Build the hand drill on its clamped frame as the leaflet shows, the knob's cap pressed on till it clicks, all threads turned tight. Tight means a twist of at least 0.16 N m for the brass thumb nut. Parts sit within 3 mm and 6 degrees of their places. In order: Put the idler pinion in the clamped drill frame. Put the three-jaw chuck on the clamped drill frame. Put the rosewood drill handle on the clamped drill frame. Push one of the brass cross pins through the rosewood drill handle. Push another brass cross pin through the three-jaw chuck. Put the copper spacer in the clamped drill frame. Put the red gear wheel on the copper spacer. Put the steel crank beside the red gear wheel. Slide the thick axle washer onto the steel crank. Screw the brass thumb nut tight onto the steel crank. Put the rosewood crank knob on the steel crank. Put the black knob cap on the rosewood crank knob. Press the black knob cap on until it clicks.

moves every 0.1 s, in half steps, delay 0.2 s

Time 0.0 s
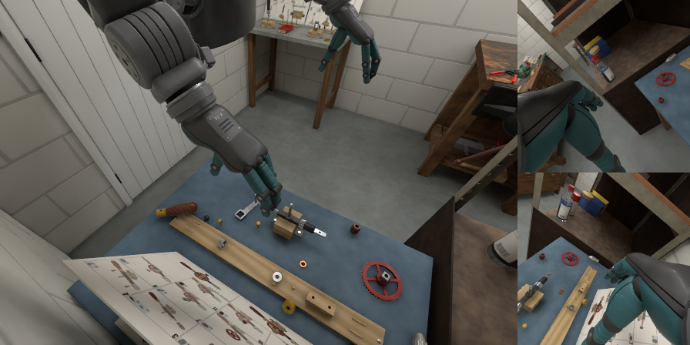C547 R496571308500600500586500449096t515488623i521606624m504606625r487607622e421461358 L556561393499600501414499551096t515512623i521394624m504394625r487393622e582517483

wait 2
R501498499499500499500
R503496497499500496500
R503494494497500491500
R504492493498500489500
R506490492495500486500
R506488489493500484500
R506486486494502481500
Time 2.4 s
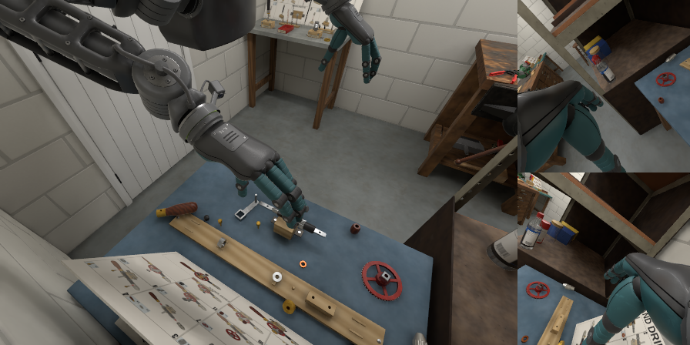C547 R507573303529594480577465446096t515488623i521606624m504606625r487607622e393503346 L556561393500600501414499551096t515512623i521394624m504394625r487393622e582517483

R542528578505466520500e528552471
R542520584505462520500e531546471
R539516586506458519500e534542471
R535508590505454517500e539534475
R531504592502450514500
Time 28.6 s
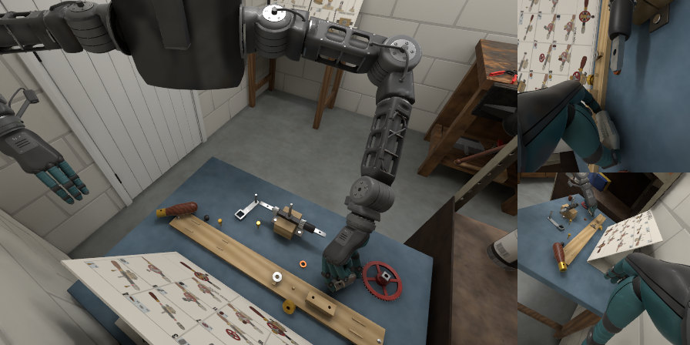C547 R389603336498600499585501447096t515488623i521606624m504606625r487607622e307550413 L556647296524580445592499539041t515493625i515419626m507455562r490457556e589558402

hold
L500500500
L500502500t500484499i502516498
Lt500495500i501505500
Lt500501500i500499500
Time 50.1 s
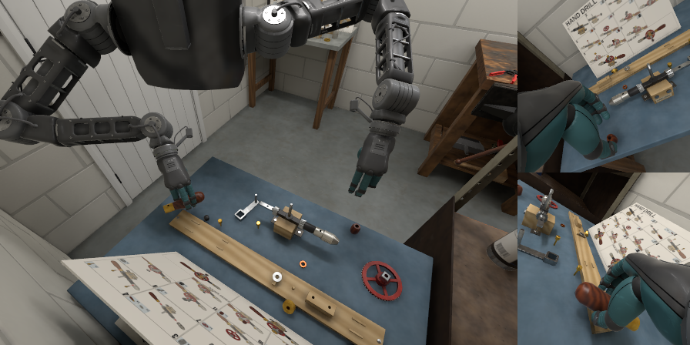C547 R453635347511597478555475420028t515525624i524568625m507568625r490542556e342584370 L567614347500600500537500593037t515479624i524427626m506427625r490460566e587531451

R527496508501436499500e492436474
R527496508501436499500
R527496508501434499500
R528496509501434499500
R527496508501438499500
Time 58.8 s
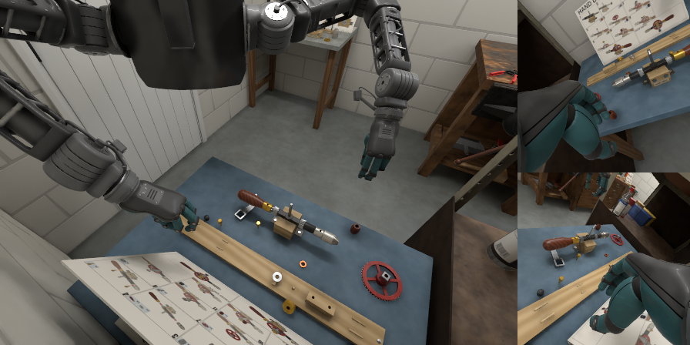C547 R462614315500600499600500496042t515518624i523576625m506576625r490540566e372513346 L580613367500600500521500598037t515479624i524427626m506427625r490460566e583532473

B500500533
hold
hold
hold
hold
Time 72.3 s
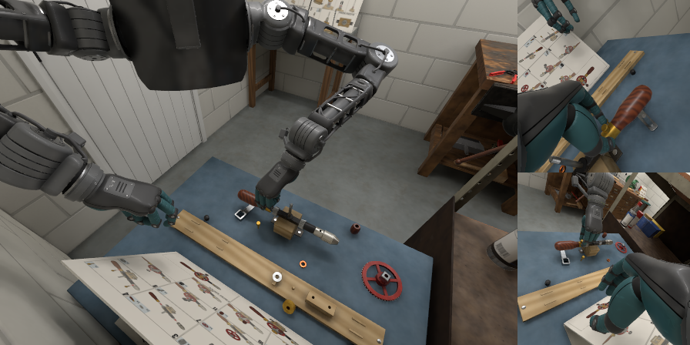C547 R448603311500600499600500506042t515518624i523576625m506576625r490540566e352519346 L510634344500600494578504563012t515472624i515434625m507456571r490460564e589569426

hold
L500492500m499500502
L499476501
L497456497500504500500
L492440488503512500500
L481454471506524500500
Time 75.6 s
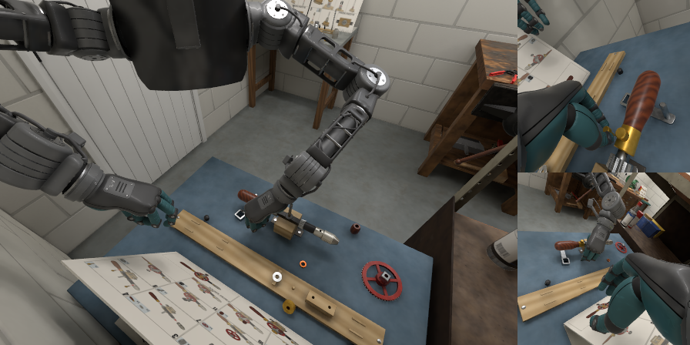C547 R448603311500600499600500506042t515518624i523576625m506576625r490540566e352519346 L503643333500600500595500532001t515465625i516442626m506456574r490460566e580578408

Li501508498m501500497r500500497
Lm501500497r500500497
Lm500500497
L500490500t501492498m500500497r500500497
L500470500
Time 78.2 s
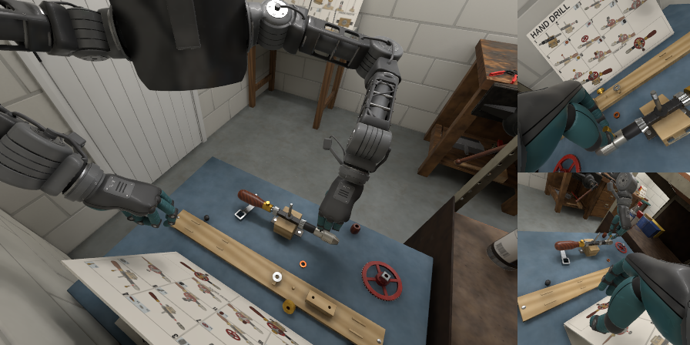C547 R448603311500600499600500506042t515518624i524576625m506576625r490540566e352519346 L544626323500600501551499586000t515464624i516442626m507456564r490458557e590565425

L500512500
L501510499
L500508500
hold
hold
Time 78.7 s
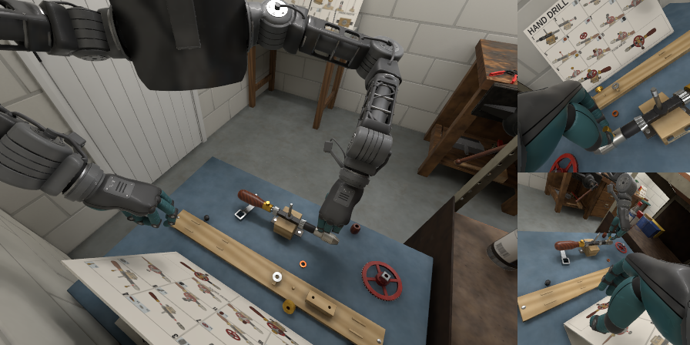C547 R448603311500600499600500506042t515518624i523576625m506576625r490540566e352519346 L545628323499600502551498586000t515464624i516442626m507456564r490458557e590565424

hold
L501512501503500503500
L501522501503500506500
L500524500
L501516499500500503500
L501508499
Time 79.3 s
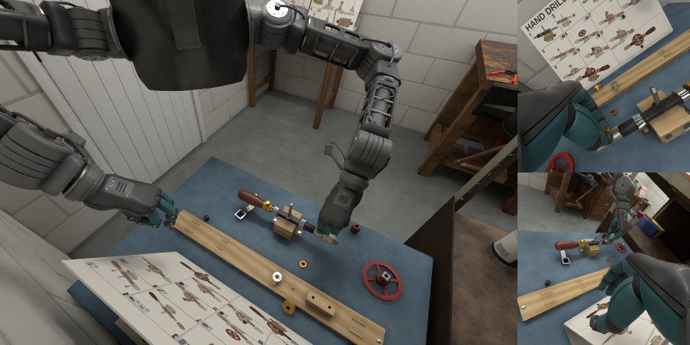C547 R448603311500600499600500506042t515518624i524576625m506576625r490540566e352519346 L544632324497600504551498586000t515464624i516442626m507456564r490458557e590566424

L500502500
hold
hold
Lt502494498i501506498
Lt500498499i500502499
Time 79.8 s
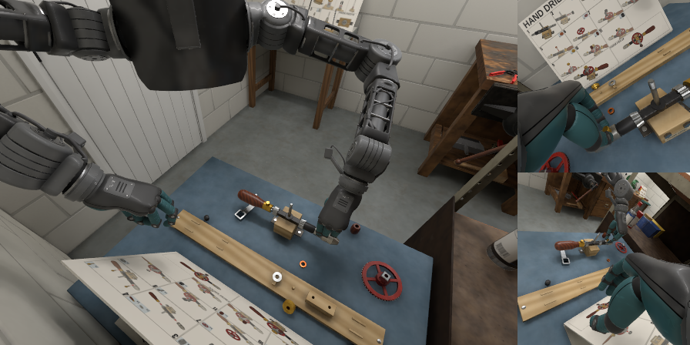C547 R448603311500600499600500506042t515518624i524576625m506576625r490540566e352519346 L544633323496600504551499586000t515464624i516442626m507456564r490458557e590566424

Lt500501500i500499500
Lt499503500i499497500
Lt500505500i500495500
Lt500507500i500493500m500501505r500501504
Lt500504500i500495500m500500504r500502506
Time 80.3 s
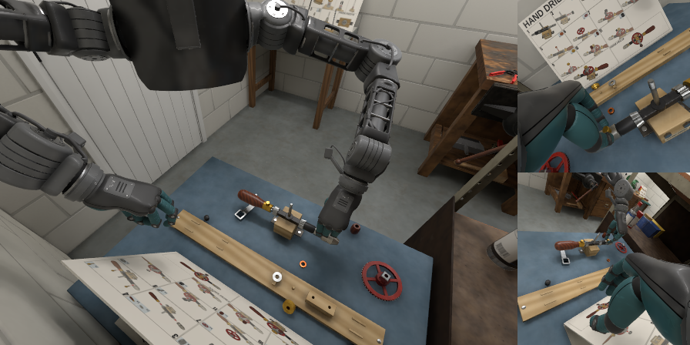C547 R448603311500600499600500506042t515518624i523576625m506576625r490540566e352519346 L544633323496600504551499586005t515467624i515439626m507456564r490458557e590566424

Lm500500504r500502506
Li499500500m500500502r500501505
Lm500500502r500500504
Lm500500502
Lm500500502
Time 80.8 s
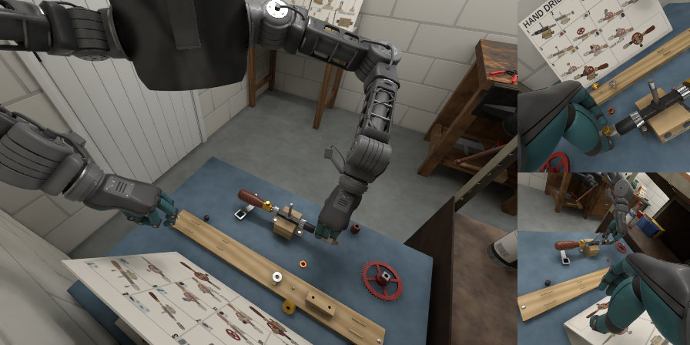C547 R448603311500600499600500506042t515518624i523576625m506576625r490540566e352519346 L544633323496600504551499586011t515472624i515434626m507457569r490460565e590566424

Lm500500502
L500498500m499500502
L497484494m499500502
L493470487m500500502
L484472474m500500502
L479482468
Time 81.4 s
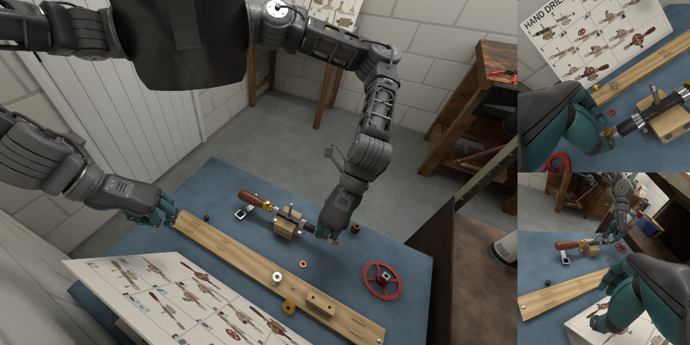C547 R448603311500600499600500506042t515518624i523576625m506576625r490540566e352519346 L544630322496600504551499586011t515472624i515434626m506457573r490460566e590566423

L484492477
L495496491
L500500500
hold
hold
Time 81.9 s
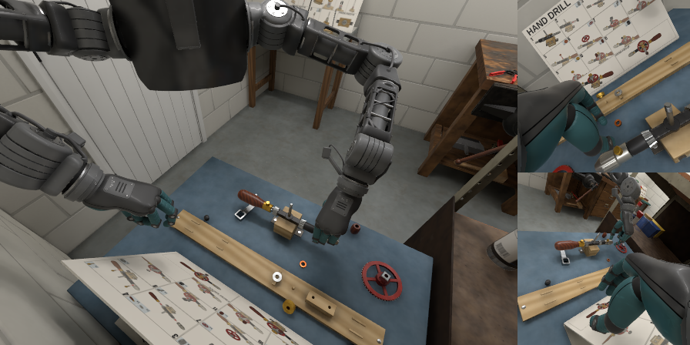C547 R448603311500600499600500506042t515518624i524576625m506576625r490540566e352519346 L541628318496600504551499586011t515472624i515434626m506457574r490460566e588567419

Lt500504501i500495501
Lt499516502i499481502
Lt500530501i500469500
Lt500534498i500468497
Lt501526497i501478496
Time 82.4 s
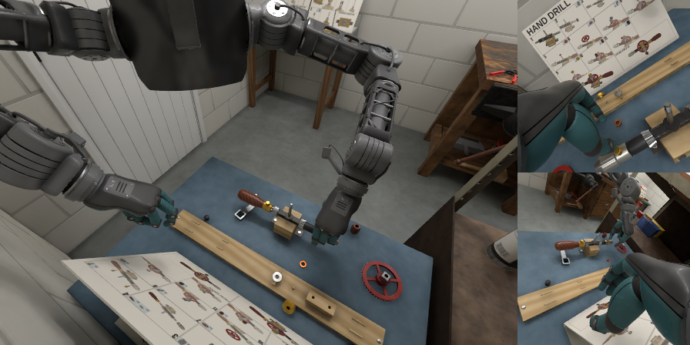C547 R448603311500600499600500506042t515518624i523576625m506576625r490540566e352519346 L541628318496600504551499586026t515481626i514423628m506457574r490460566e588567419

hold
hold
hold
L500494497
L499486496t500490501i500505501
L496478493501496501500t500484501i500511502
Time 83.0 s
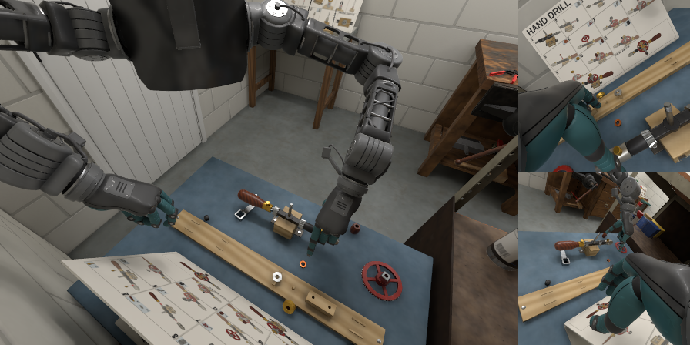C547 R448603311500600499600500506042t515518624i524576625m506576625r490540566e352519346 L541628318496600504551499586071t515512623i515394624m506457574r490460566e588567418

L495474491501492501500t500486499i500513501
L492468488501486501500t500489494i500513495
L489466483501480501500t500489487i500511490
L487478474500476503500t500489484i501512483
L484496471500472503500t501490488i501511487
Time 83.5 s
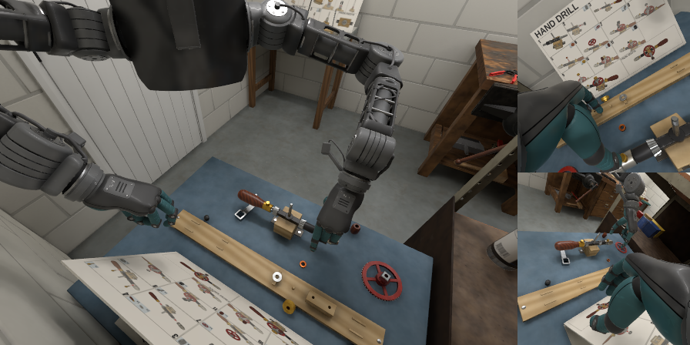C547 R448603311500600499600500506042t515518624i523576625m506576625r490540566e352519346 L540621315495600504545498589044t516493621i515412623m506457574r490460566e588565416

L487514477500468503500t501488493i501510492
L491528484500468503500i501510498
L493536490500468503500t500496499i500501499
L495536494500468503500t501492498i501505498m500500498r500500498e495512494
L495534494500470503500t500501500i500502500m500500501r500500501e495510494
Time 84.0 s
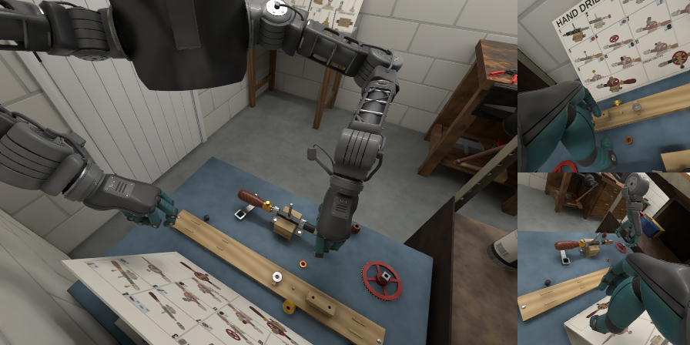C547 R448603311500600499600500506042t515518624i523576625m506576625r490540566e352519346 L537623310492600503520499598018t517476606i517429608m506457574r490460566e586568413

L497534494500470503500m500500501r500500501
L499538496500468503500t499500500i501503500m500500501r500500501
L499540499500468503500t501490497i502510496m500500497r500500497
L497542497498468504500t500498500i500503500m500500499r500500499
L497544497498470504500t500502501i499497501m500500501r500500501
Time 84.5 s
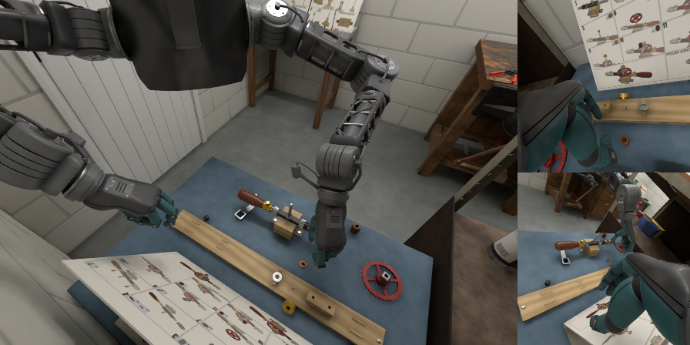C547 R448603311500600499600500506042t515518624i523576625m506576625r490540566e352519346 L536633308489599500492499600015t517474606i518433607m506457574r490460566e584573411

L497546500499474501500i499494503r500500502
L497544500500480500500
L499540499500486500500
L499532499
L499524499
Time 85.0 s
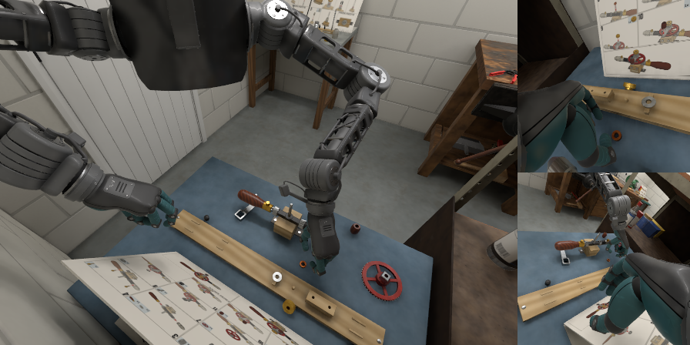C547 R448603311500600499600500506042t515518624i523576625m506576625r490540566e352519346 L535643308487599497470499596015t517474606i517432608m506457574r490460566e581578410

L497520500
hold
hold
hold
hold
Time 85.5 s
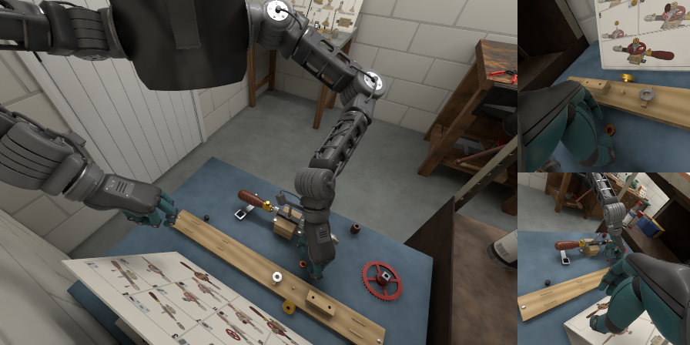C547 R448603311500600499600500506042t515518624i523576625m506576625r490540566e352519346 L534649308487599496468499595015t517474606i517432608m506457574r490460566e579581409

hold
L500512500500498500500
L500522500
L497524500
L499518499e497502497
L499512499e500498497
hold
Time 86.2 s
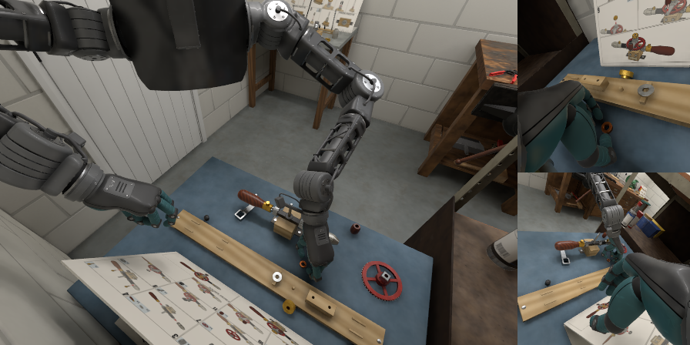C547 R448603311500600499600500506042t515518624i524576625m506576625r490540566e352519346 L534652308487599496467499594015t517474606i517432608m506457574r490460566e578583409

L499504501500500500500
hold
Lt501495501i500505500
hold
hold
Li500505500
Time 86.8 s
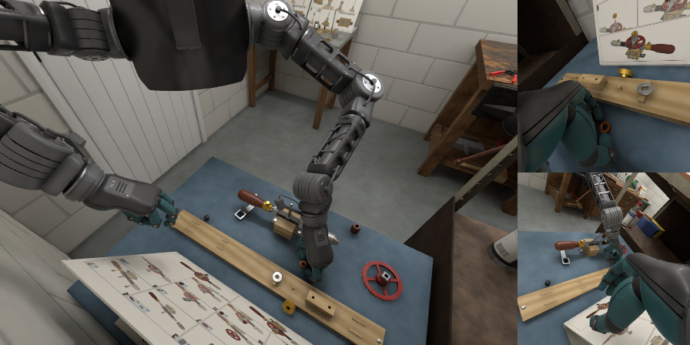C547 R448603311500600499600500506042t515518624i524576625m506576625r490540566e352519346 L534653307487599496467500594012t517473606i517434608m506457574r490460566e578582408

Lt500498500i501505500
Lt500498500i501505500
Lt500497500i501505500
R500500500 Lt500500499i500501500
Lt500498498i500503498m500500498r500500498
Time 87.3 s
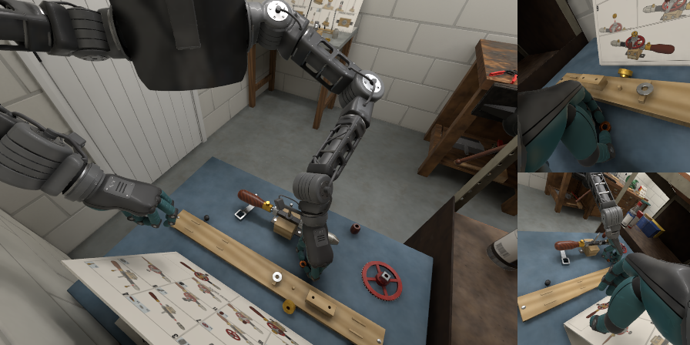C547 R448603311500600499600500506042t515518624i523576625m506576625r490540566e352519346 L534653307487599496467500594006t518470606i518440608m506457574r490460566e578582408

Lt500497499m500500497r500500497
L500504503t500496499i500504498m500500497
Lm500500497r500500497
Lm500500497r500500497
Lm500500497
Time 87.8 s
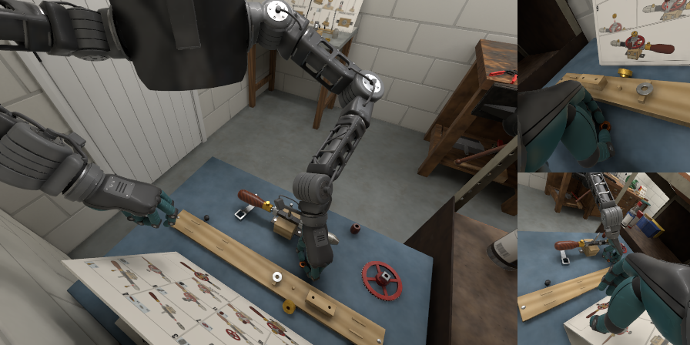C547 R448603311500600499600500506042t515518624i524576625m506576625r490540566e352519346 L534653307487599496467500594004t518468606i518441608m506457572r490460564e578582408

Lm500500497r500500497
hold
L500496500m500500497r500499498
L500486500
L500476500t500499499m500499498r500499499
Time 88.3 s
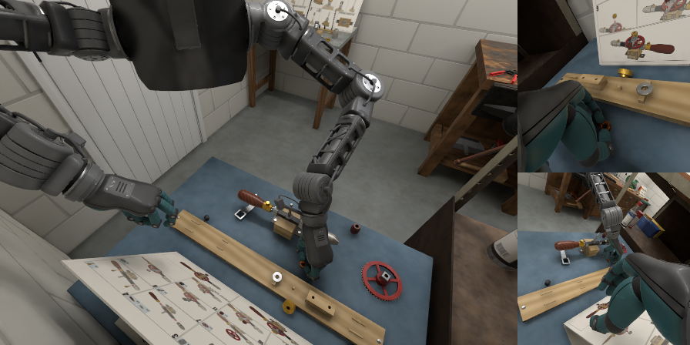C547 R448603311500600499600500506042t515518624i523576625m506576625r490540566e352519346 L534653307487599496467500594004t518468606i518440608m506457567r490460559e578582408

L500470503500502500500t500500499i501503499m500499500r500499500
L500452506500510500500m500500501
L497432511500518500500m500500502r500500501
L494412522500530500500m500500502r500500502
L489404538500540500500
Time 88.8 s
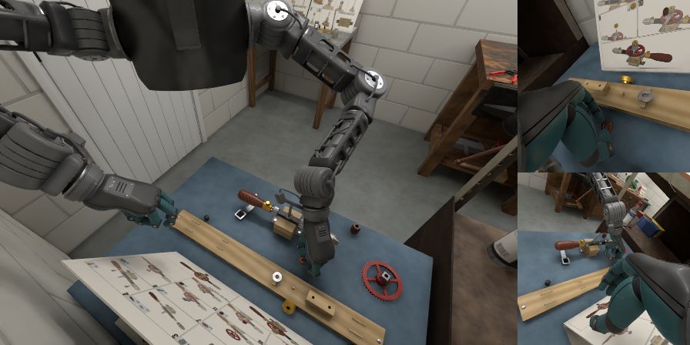C547 R448603311500600499600500506042t515518624i523576625m506576625r490540566e352519346 L534644308487599496471500596005t518468606i519441608m506456566r490458559e581578410

L484410559500546500500
L477424576500546500500e533444554
L473448588501540501500t500498499i500503499
L473470591500532503500t500497499i500504499r500500499
L479500571501520501500m500500499
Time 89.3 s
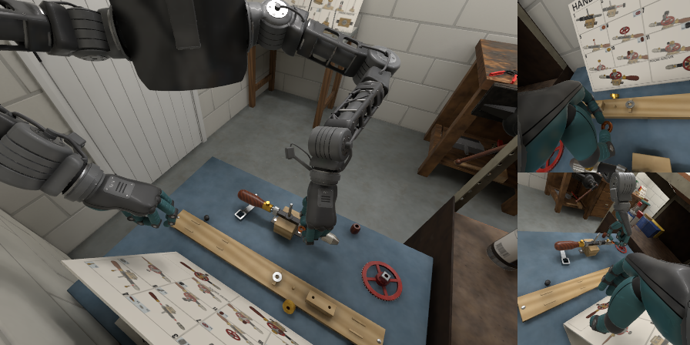C547 R448603311500600499600500506042t515518624i524576625m506576625r490540566e352519346 L530622322487599500507501600005t518468606i519441608m506456567r490458560e590565422

L486518543t500497498i501505498m500500498r500500498
L492518518t500497498
Lt500498499i501504498
Lm500500501r500500501
Lm500500502
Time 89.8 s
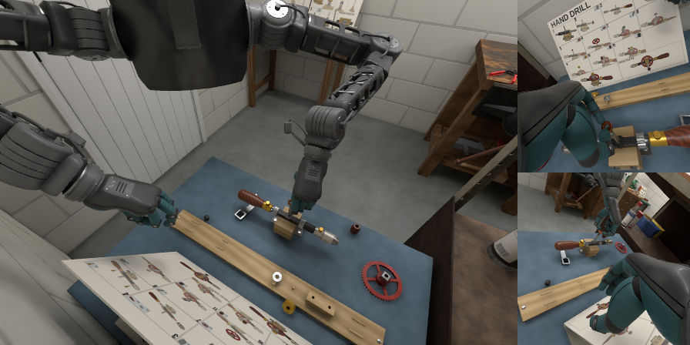C547 R448603311500600499600500506042t515518624i523576625m506576625r490540566e352519346 L525623335486599502518500598004t518468607i518441608m506456566r490458558e591563429

hold
L501500499506502500500
L503500497513502499500
L502500496516500499500
L502500496516500499500
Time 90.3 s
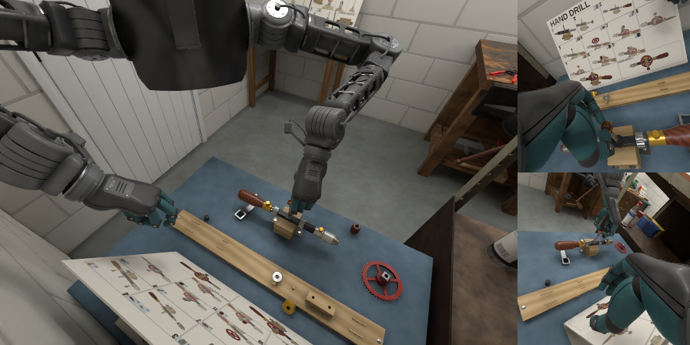C547 R448603311500600499600500506042t515518624i524576625m506576625r490540566e352519346 L526623335486599504519499598004t518468607i519441608m506456567r490458560e591563429

L501504499511500500500
L500506500
L501510501
L500510500
hold
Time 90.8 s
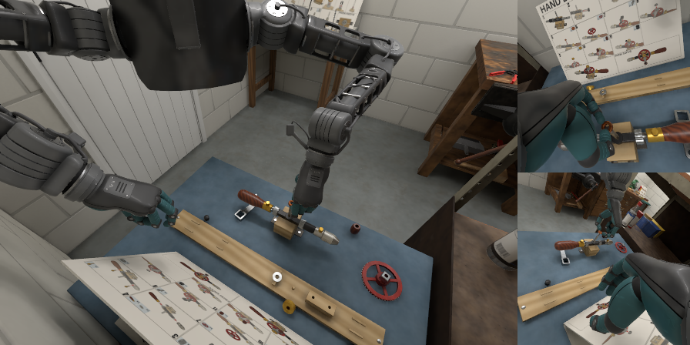C547 R448603311500600499600500506042t515518624i524576625m506576625r490540566e352519346 L526624335486598515519488597004t518468607i519441608m506456567r490458560e590564425

hold
hold
L500514500
L500530500501500499500
L499538501503500497500
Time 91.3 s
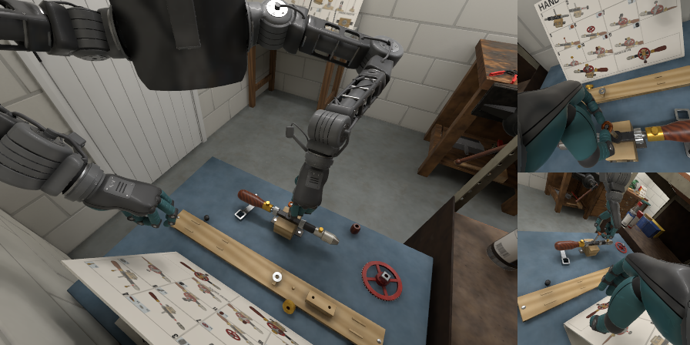C547 R448603311500600499600500506042t515518624i524576625m506576625r490540566e352519346 L526625335486598514519488597004t518468607i519441608m506456567r490458560e590565425

L499538499
L499538499501500499500
L500536500501500499500
L500526500
L500516500
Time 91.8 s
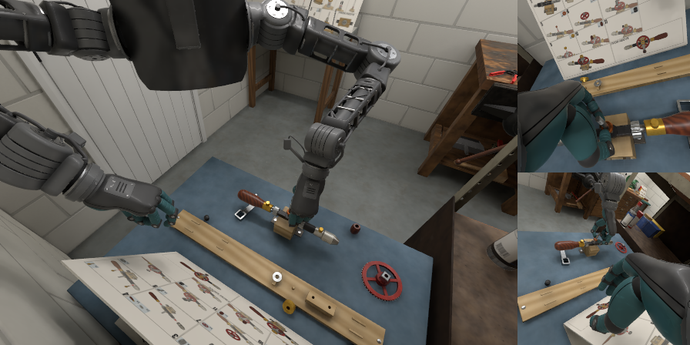C547 R448603311500600499600500506042t515518624i523576625m506576625r490540566e352519346 L526635335488598517519486597004t518468607i519441608m506456567r490458560e589568423

L500508500
hold
L500502500501500499500
hold
Lt499498498
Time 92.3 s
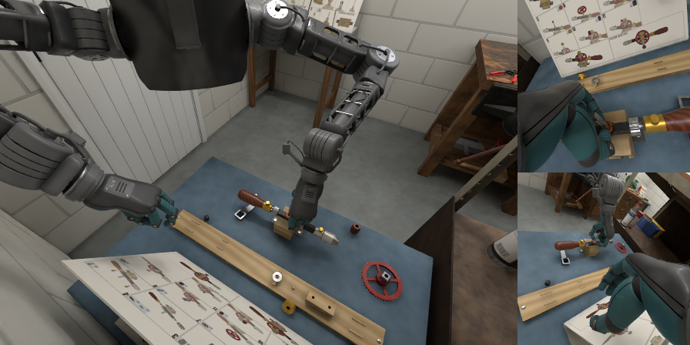C547 R448603311500600499600500506042t515518624i524576625m506576625r490540566e352519346 L526637335488598517519486597004t518468607i519441608m506456567r490458560e589569423

Li500503499
Lt500499500i500501500
Lt500501500i500499500
L500502500t500504501i500497500
Lt500506501i500494500
Lt499509501i499491499m500500503r500501503
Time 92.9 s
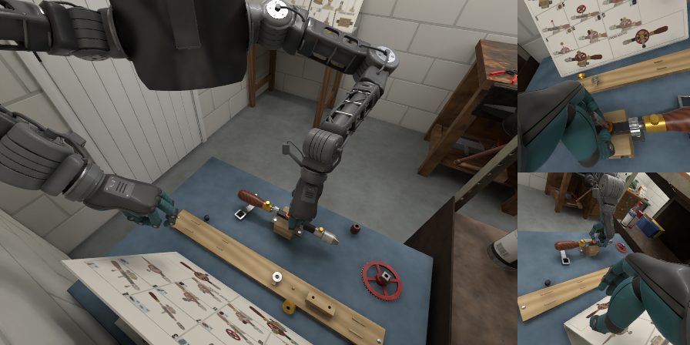C547 R448603311500600499600500506042t515518624i524576625m506576625r490540566e352519346 L526637335488598517519485597004t518468607i518441609m506456567r490458560e589569422

Lt499504499m500501505r500501505
Lt499501499m500501505r500501505
Lt500498499m500500504
Lr500500502
Li500501500
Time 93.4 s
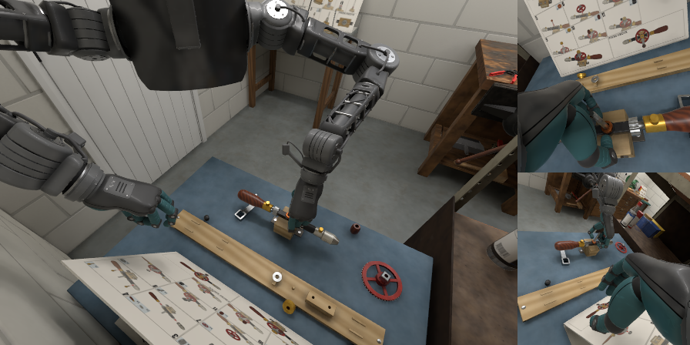C547 R448603311500600499600500506042t515518624i524576625m506576625r490540566e352519346 L526637335488598517519485597016t517475607i517431608m506457572r490459564e589569422

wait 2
L510488493
L523478484
L546478468
L564486457
L561494460
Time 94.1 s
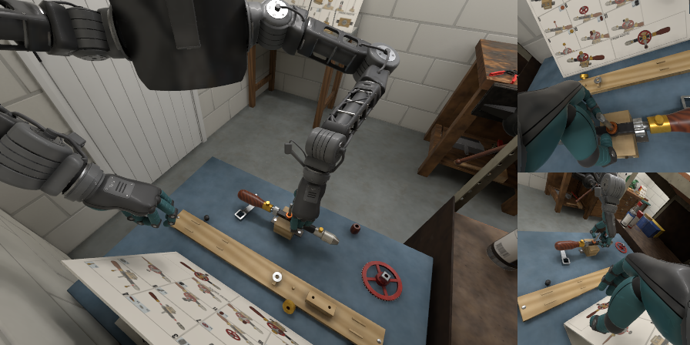C547 R448603311500600499600500506042t515518624i524576625m506576625r490540566e352519346 L529635333488598517519485597015t517474607i517432607m506456574r490459566e589568422

L545496469e500490492
L525498482
L510498493
hold
hold
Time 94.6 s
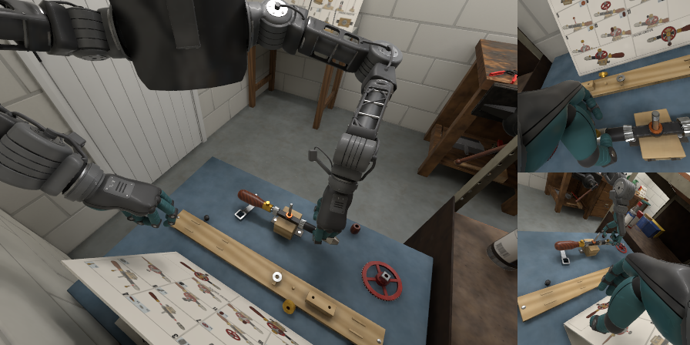C547 R448603311500600499600500506042t515518624i524576625m506576625r490540566e352519346 L541633325488598517519486597015t517474607i517432607m506456574r490459566e589566421

Lt500500501i499499502
Lt500506509i498491511
Lt500519517i497477517
Lt501530516i499470514
Lt498531507i500476505
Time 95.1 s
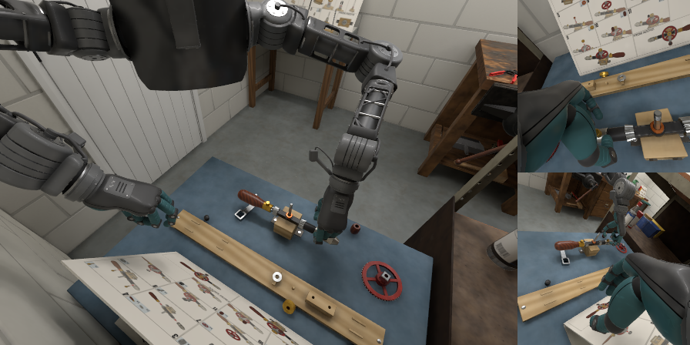C547 R448603311500600499600500506042t515518624i524576625m506576625r490540566e352519346 L541633325488598517519485597021t518477612i516426615m506456574r490459566e589566421

Lt498519500i501486499
Lt497509498i500494498
hold
Li500499500
Lt500501500
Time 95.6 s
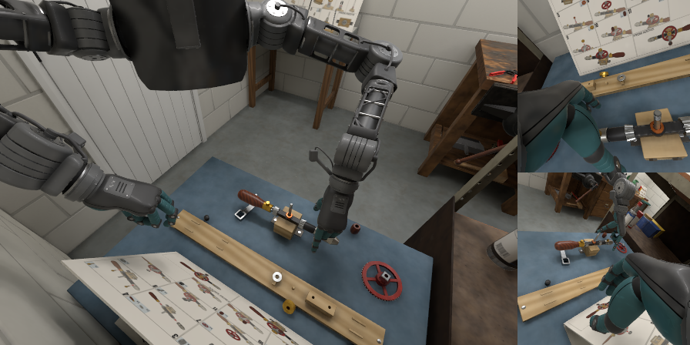C547 R448603311500600499600500506042t515518624i523576625m506576625r490540566e352519346 L541633325488598517519485597069t515511623i515397625m506456574r490459566e589566421

hold
hold
hold
L507498496t500496501i500504501
L516494491500498500500t500495502i500510503
L523492484499494499500t500496501i500509501
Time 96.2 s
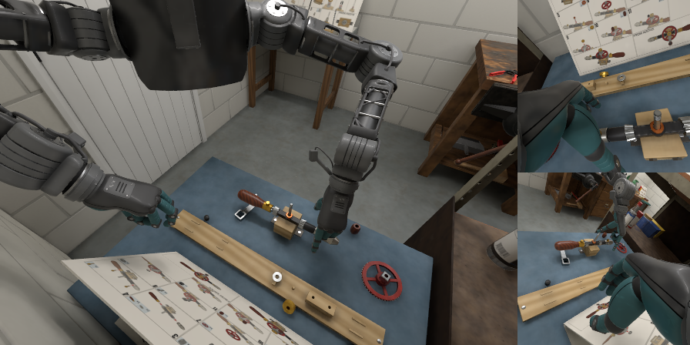C547 R448603311500600499600500506042t515518624i523576625m506576625r490540566e352519346 L541633325488598517519485597072t515512623i515394624m506456574r490459566e589566421

L530492480499490499500t500487501i500514501
L539494475497484497500t500488500
L546494471494476497500i500510500
L548494469493470496500i500510500
L546496471495464494500t500497498i500510499
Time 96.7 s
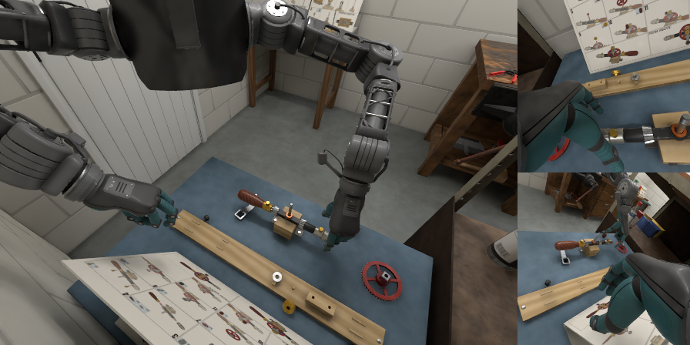C547 R448603311500600499600500506042t515518624i524576625m506576625r490540566e352519346 L548632320488598515511486598052t515500626i515411626m506456574r490459566e589566420

L545498472496462493500t500491500i500510500
L542500472496464493500t500488500i500511500
L539500475496464493500t500489500i500505500
L539500475495462491500t500490500i500505500
L539502475495462491500t500491500
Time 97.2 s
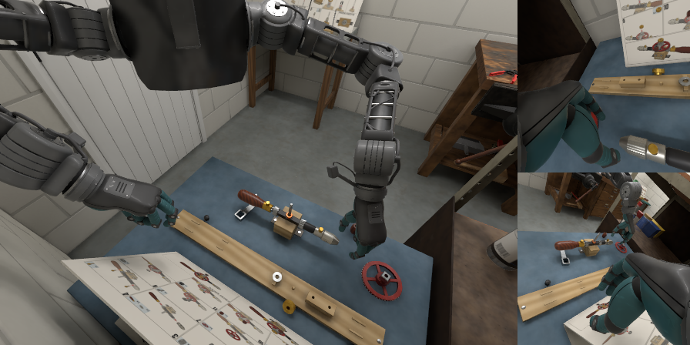C547 R448603311500600499600500506042t515518624i524576625m506576625r490540566e352519346 L561631312490599507478491597030t515487625i515427626m506456574r490459566e588567417

L541502473497464491500t501490498i502515497m500500499r500500499
L542504472497464491500t500497500i500501500m500500501r500501500
L545506469497464491500t501492498i501508498m500500499r500500499e486502464
L546510468499468493500t500501501i499493501m500500501r500500501e483504461
L546512468500474494500t499501501
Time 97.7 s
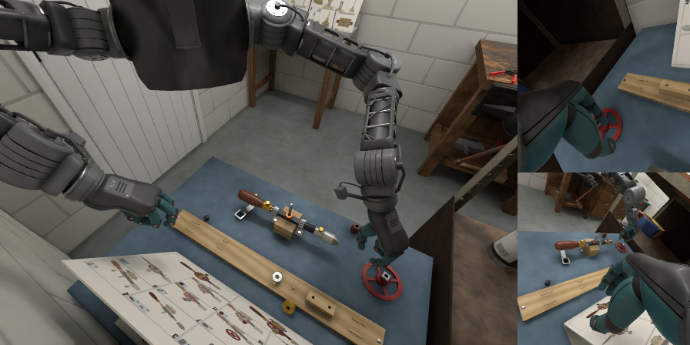C547 R448603311500600499600500506042t515518624i523576625m506576625r490540566e352519346 L572632305496600501446497584014t516475624i516436625m506456574r490460566e585569411

L536520474500484494500
L528524483499490496500
L516524491
L507522496
hold
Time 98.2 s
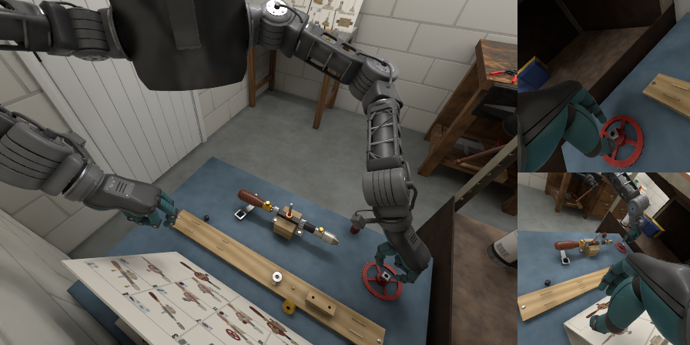C547 R448603311500600499600500506042t515518624i524576625m506576625r490540566e352519346 L581636298500600501432500574017t515476625i515431625m506456575r490459566e581571404

L497506500500500500500
L500500500
hold
L500502500
L500512500
L500522500
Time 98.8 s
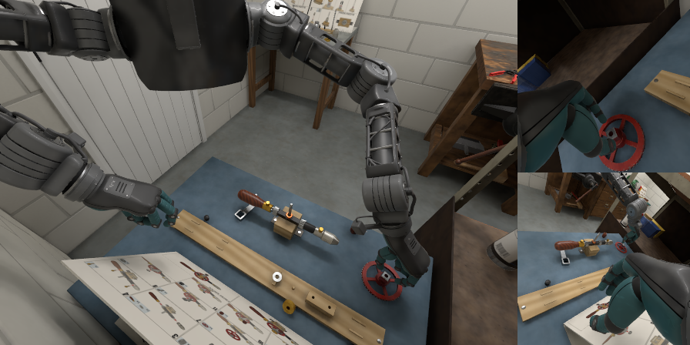C547 R448603311500600499600500506042t515518624i524576625m506576625r490540566e352519346 L582639298501600501432500574017t515476625i515431625m506456575r490459566e581572404

L501526501
L501522501
L501514501
hold
hold
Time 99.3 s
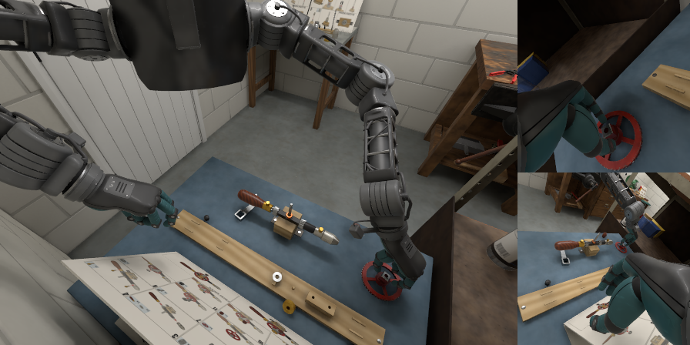C547 R448603311500600499600500506042t515518624i524576625m506576625r490540566e352519346 L582644298501600501432500574017t515476625i515431625m506456575r490459566e580574404

Lt500493499i499504500
hold
Lt500493500i500504500
Li500505500
Lt500502500
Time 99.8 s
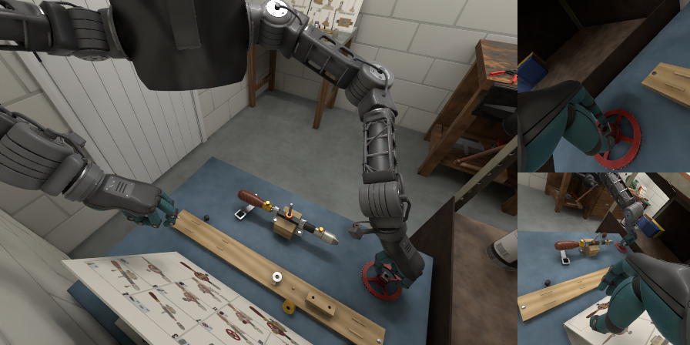C547 R448603311500600499600500506042t515518624i523576625m506576625r490540566e352519346 L582644298501600501432500574009t515470624i515434625m506456574r490459566e580574404

Li500505500
Li500505500
Li500505500
Lt501493499i501507498m500500499r500500499
Lt502480494i503518492m500500497r500500497
